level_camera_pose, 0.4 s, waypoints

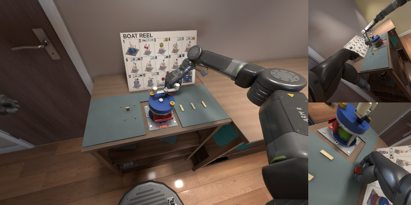R 115 436 460, 0 100 0, -95 0 -32, 12, tips 15 28 124, 15 67 125, 6 43 74, -10 40 66, -22 39 60. L -405 275 146, 40 87 31, -68 50 -53, 96, tips 15 12 123, 21 -106 124, 4 -106 125, -13 -107 122, -28 -104 102. Base. Head -13 40. Camera 461, 3 76 65, 100 -4 0
R529609365500600500405500468012t500500500i500500500m500500500r500500500l500500500 L399569286540587531432550447096t500500500i500500500m500500500r500500500l500500500 B500500500 E500500

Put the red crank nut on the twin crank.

R529609365500600500405500468000t501506499i501494499m500500498r500500498l501500498 L399569286539587531432550447096 E499500
